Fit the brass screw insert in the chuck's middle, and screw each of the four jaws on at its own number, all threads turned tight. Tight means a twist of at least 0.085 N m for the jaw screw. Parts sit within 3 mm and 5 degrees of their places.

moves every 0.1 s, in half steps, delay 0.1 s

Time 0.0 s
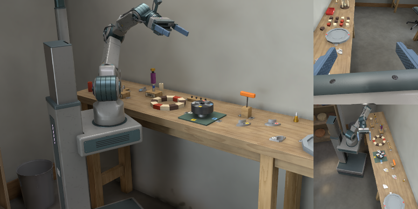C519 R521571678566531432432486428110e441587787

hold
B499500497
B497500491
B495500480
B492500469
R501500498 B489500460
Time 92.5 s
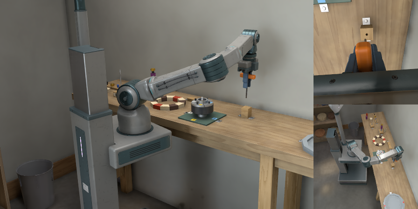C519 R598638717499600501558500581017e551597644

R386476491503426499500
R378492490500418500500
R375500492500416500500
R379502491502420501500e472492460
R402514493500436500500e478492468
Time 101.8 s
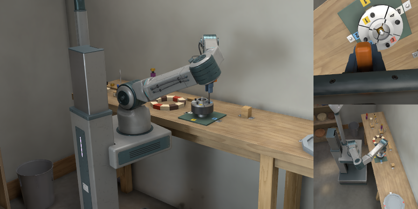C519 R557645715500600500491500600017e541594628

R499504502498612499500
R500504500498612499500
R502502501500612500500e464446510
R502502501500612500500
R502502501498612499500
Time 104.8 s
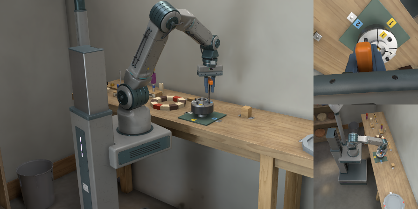C519 R557644714500600500401500489017e506549653

R502486501500454500500e519518471
R504496501502414501500e541536453
R504500501502394501500
R501498503503390499500
R500500504501390498500e555554455
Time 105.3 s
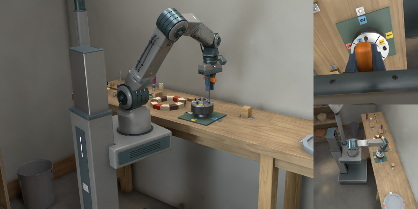C519 R557643715500600500434500425017e516558642

R503502503501390498500
R501502503502390501500
R499500504502390501500e549562471
R499500504500390500500
R499500502500392500500e548562482
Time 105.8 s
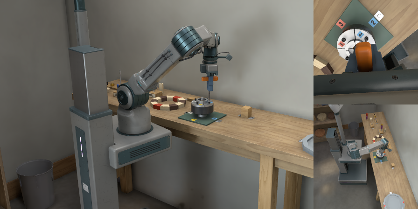C519 R558643715500600500529500404017e529574633

R499500504502390501500
R499502502502390501500
R497500501503390499500e538560491
R496500500503390499500
R498500499500390500500e535560498
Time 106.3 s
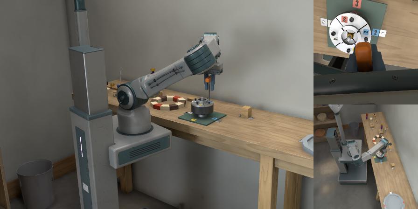C519 R557643716500600501597500475017e540590629

R497500501500390500500
R497502501500390500500
R496502499502390501500e515530501
R498502499502390501500e507516498
R497500497500390500500e503506499
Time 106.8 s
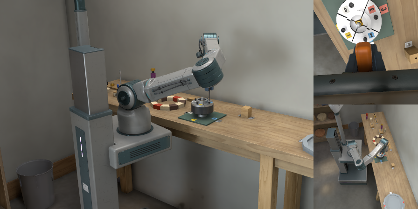C519 R557643716500600500572500569017e546601629

R499500497500390500500e499500497
R499502497502390501500e497498497
R499502497502390501500e496496494
R501502496503388499500e496496499
R501500498501388498500e501504498
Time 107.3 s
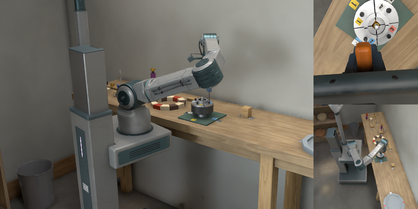C519 R557644715500600500479500598017e545601629

R501500498500398500500e498496499
R501500498500436500500e494490498
R500500500500476500500
R500500500
hold
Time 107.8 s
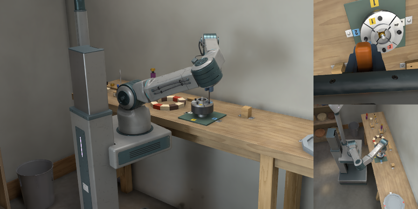C519 R557644715500600500435500576017e545600629

R500500500500500500500
hold
R500502500
R498504499
R498506499
R500506500
R502506501500508500500
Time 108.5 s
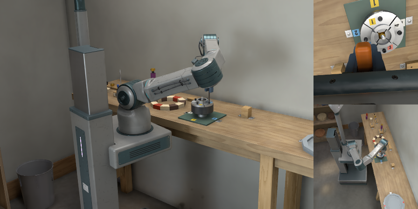C519 R556645714500600500435500576017e545600628

R499504502500544500500
R499502502500586500500
R499502502498606499500
R499502502498610499500
R501502503498612499500e467442507
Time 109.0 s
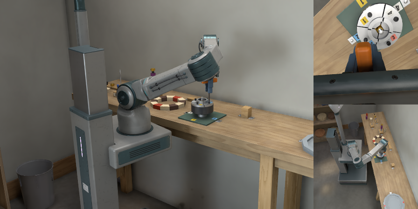C519 R556645715500600500491500600017e539589629

R501502503500612500500
R501502503500610500500
R501502503498610499500
R501502503497610501500
R502502501497610501500
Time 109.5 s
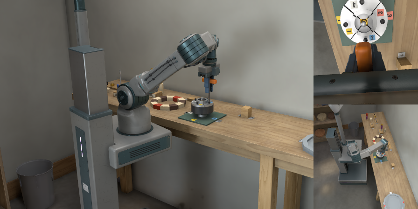C519 R557645716500600500581500559017e529573634

R502502501498610499500
R502502501498610499500
R503502499498610499500
R503500499497610501500
R501500498497610501500
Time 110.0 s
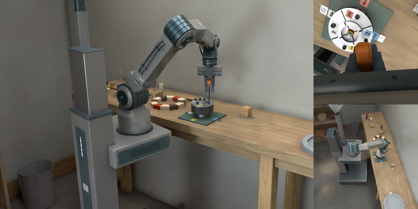C519 R557646716500600501588500453017e516558644

R501500498497610501500
R499500497497610501500e466468541
R499500497497610501500e484486520
R499500497497610501500e498498506
R499500497497610501500e502502501
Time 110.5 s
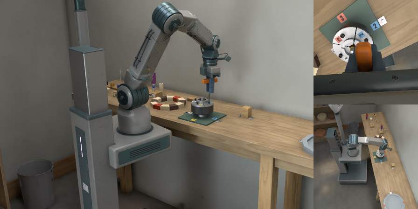C519 R558646715501600501516500401017e509551652

R499500497497610501500e503500499
R498500499499610502500e501500498
R498500499499610502500e500500500
R498500499499610502500e498500499
R497500501499610502500e498500499
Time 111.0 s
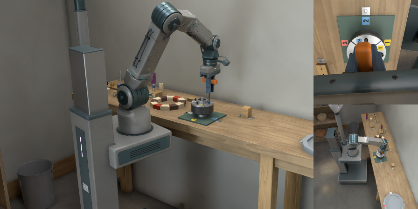C519 R558646715500600500424500435017e508550652

R497500501500604500500e491494507
R497500501500566500500
hold
hold
R499500502502500501500
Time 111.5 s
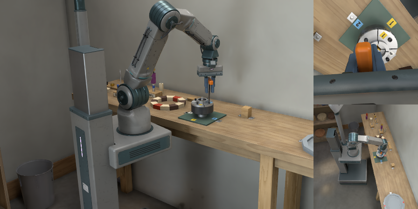C519 R557646714500600499401500489017e507549654

R499498502
R499490502e501502492
R501482503500492500500e510510478
R502486501502454501500e532530454
R503496499502414501500e549544444
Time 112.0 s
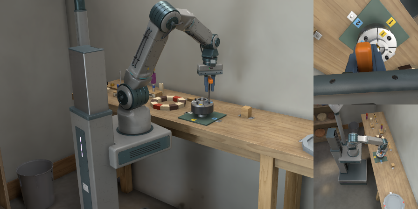C519 R557643715500600500403500475017e509552649

R504500500503394499500
R503500503501390498500
R500500504501390498500e556558459
R501502503500390500500
R501502503502390501500
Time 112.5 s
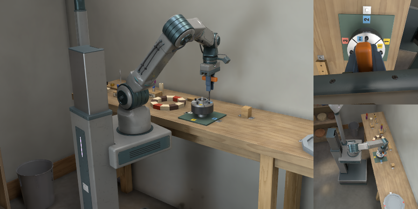C519 R558643715500600500459500409017e523566636

R499500504502390501500e538548478
R497500501500392500500
R497500501501390498500
R499502504503390499500e544562485
R497500501502390501500
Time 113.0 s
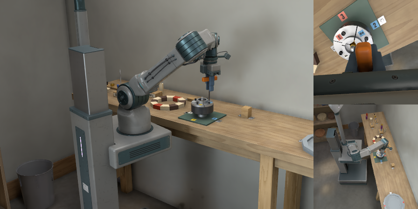C519 R557643716500600500557500418017e534581631

R497500501500390500500
R497500501500390500500e537560497
R497502501500390500500
R498502499502390501500e534564500
R496500499502390501500
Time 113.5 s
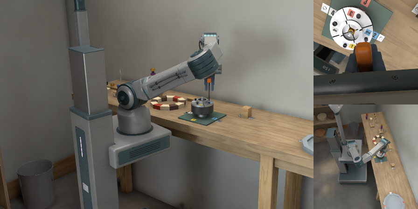C519 R557643716500600500600500505017e544597629

R496500499502390501500e519540501
R498502499500390500500e504506501
R499502497501390498500e494490498
R499500497502390501500e497498497
R500500496502390501500e497500497
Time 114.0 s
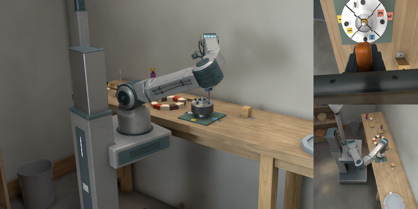C519 R556644715500600500548500588017e545601629

R501502498500390500500e501504498
R499500497501388498500e501502498
R501502498502388501500e499500497
R503502497502398501500e500502500
R503500499500436500500
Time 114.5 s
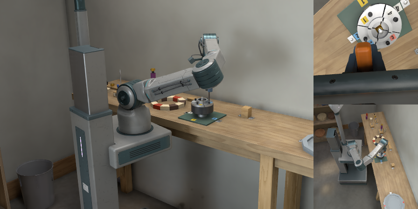C519 R557644715500600500451500587017e545602628

R500500500500476500500
hold
hold
R500500500500500500500
R500502500500498500500
R498504499
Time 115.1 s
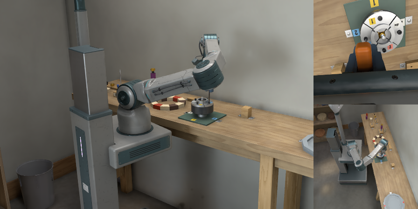C519 R557644715500600500435500576017e546602629

R498506499
R500506500
R500506500500508500500
R499504502500546500500
R499502502498586499500
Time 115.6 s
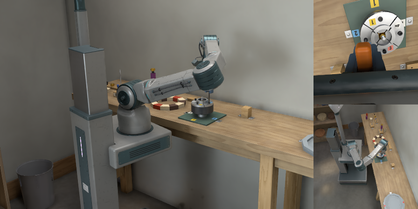C519 R557646714500600500439500579017e545601628

R499502502498606499500
R499502502498612499500e471446502
R499502502500612500500
R501502503499610502500
R501502503499610502500
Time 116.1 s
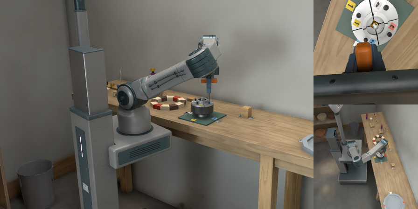C519 R556646715500600500532500595017e537586629

R502502501497610501500
R500502500498610499500
R500502500498612499500
R502502501498612499500e460444526
R502502501497610501500
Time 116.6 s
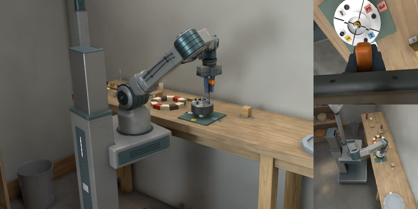C519 R557646716500600500599500512017e526569635

R503502499497610501500
R501500498497610501500
R501500498497610501500
R501500498497610501500
R499500497497610501500
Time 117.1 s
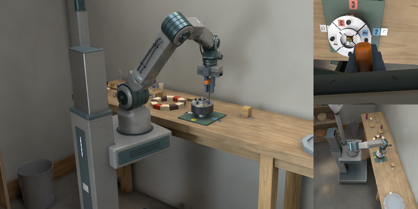C519 R558646716500600501570501428017e514555646

R499500497497610501500e462466544
R499500497497610501500e481484523
R499500497497610501500e495496507
R499500497497610501500e499500502
R499500497497610501500e500500500
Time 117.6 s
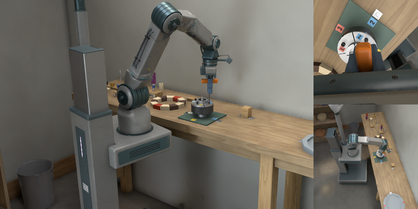C519 R558646715501600500475500403017e508550652

R498500499497610501500e500500500
R498500499499610502500e504504495
R498500499499610502500e504502495
R498500499499602502500e489492511
R498500499499566502500
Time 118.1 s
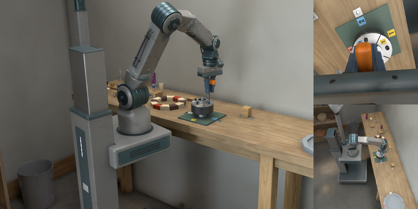C519 R557646714500600500402500478017e507550653

hold
hold
R500500500500500500500
hold
R500498500
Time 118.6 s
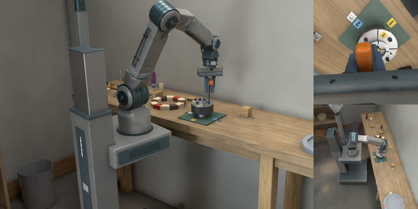C519 R557646714500600500401500489017e506549654

R500490500e502502490
R500484500500492500500e509510476
R500488500502454501500e532528454
R502496501502414501500e549542444
R504498501503394499500
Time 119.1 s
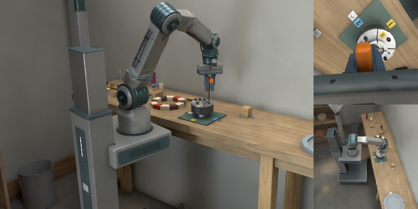C519 R557644715500600500406500467017e512554646

R501500503501390498500e552552451
R499500502501390498500
R501502503500390500500
R501500503502390501500e552562468
R500500504502390501500e544554474
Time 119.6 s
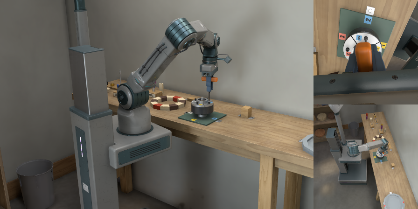C519 R557644715500600500479500402017e525569635

R499500502503390499500
R497500503501390498500
R497502501500390500500
R499502502500390500500e543562488
R497500501502390501500
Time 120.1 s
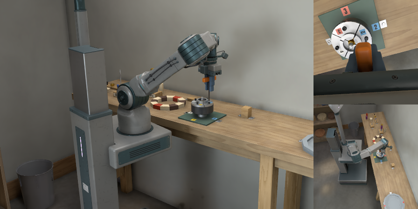C519 R557644716500600500572500431017e536583630

R498500499502390501500
R498500499502390501500e534560496
R498500499500390500500
R498502499500390500500e532558506
R496502499500390500500e523546502
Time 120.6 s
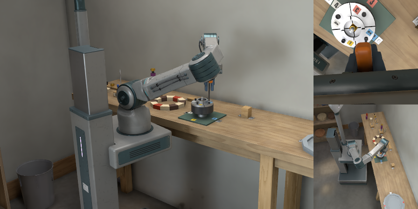C519 R557644715500600500597500526017e545599629

R498502499502390501500e504512500
R498500499502390501500e499498497
R499500497503390499500e498498499
R501502498502390501500e499500497
R499500497500390500500e503506499
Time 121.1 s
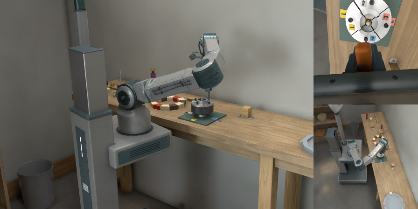C519 R556644715500600500519500598017e545601629

R501500498500390500500e500500500
R501502498502390501500e500502500
R501502498502396501500e497498497
R501500498501434498500
R500500500501476498500
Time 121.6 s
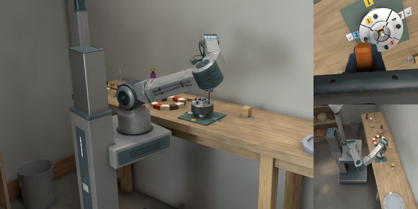C519 R557644714500600500436500577017e545602628

R500500500500496500500
hold
hold
R499500502
R501502503
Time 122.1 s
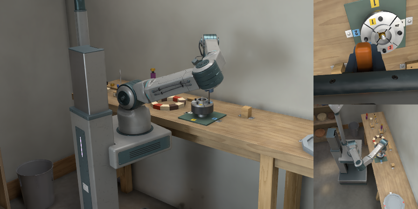C519 R557645715500600500434500576017e545602629

R502504501
R500506500
R500508500
R500508500500508500500
R500504500500544500500
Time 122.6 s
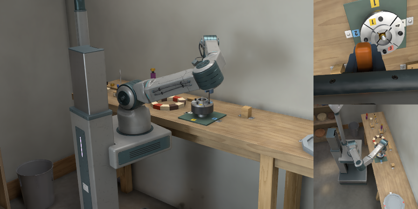C519 R557646715500600500436500577017e545602629

R499504502500584500500
R499504502498604499500
R499504502498608499500
R499504502500610500500e471448504
R500504500500610500500
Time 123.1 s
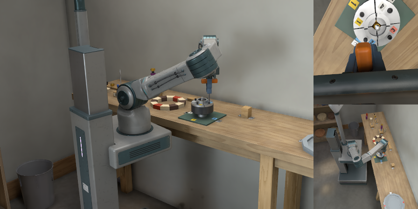C519 R557646715501600500529499596017e538588629

R500504500499610502500
R499502502497610501500
R501502503497610501500
R502502501497608501500
R503502499500608500500
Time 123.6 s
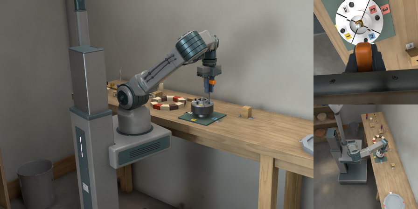C519 R557646716500600500593500537017e528572634

R503502499498608499500
R500502500498608499500e458448533
R501502498497608501500
R501502498497608501500
R501502498497608501500
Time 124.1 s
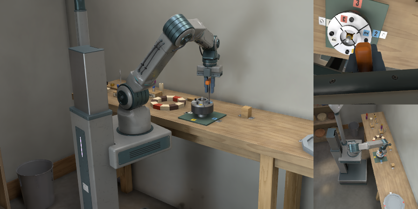C519 R557646716500600501581500441017e517558643

R501502498497608501500
R501502498497608501500
R501502498497608501500e476478529
R499502497497606501500e493496506
R499502497497606501500e501502496
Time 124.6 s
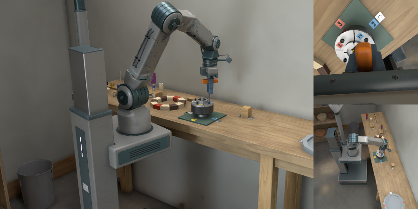C519 R558646715500600500494500400017e509550653

R499502497497608501500e503500499
R498502499497608501500e501500498
R498502499499608502500e501500498
R498500499500608500500e501500498
R498502499500600500500e500500500
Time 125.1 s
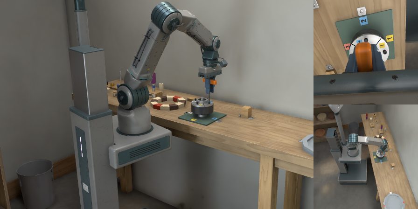C519 R557646714501600500409501459017e508550652

R499502502499564502500
R500502500499526502500
hold
hold
R502502501502492501500
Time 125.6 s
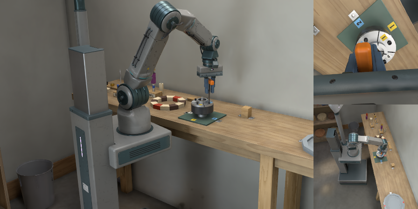C519 R557646715501600500403500476017e507549653

R502498501502482501500e513510483
R502486501500484500500
R500472500500486500500e507512475
R499476504500456500500e529532456
R502488507502418501500e551546451
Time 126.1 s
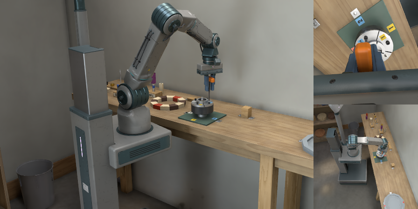C519 R557642715500600500410500456017e511553647

R503496510502400501500e557550457
R498498510501396498500e554550465
R498502510501394498500
R498502510502394501500
R498500510502396501500
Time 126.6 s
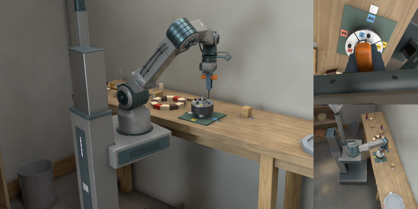C519 R557642717500600500485500401017e525567637

R498500510502396501500
R498500512500394500500
R498502510500394500500
R498500510503394499500
R498500510502394501500
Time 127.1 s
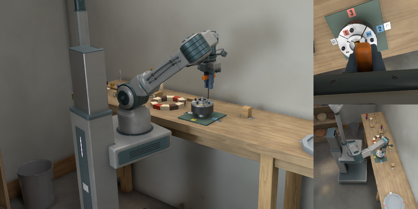C519 R557642720500600500580500440017e536581634

R498500510500396500500e542556503
R500500511500396500500e541558505
R501502509502394501500e538556508
R498502510502394501500e534554511
R498500510502394501500e531550514
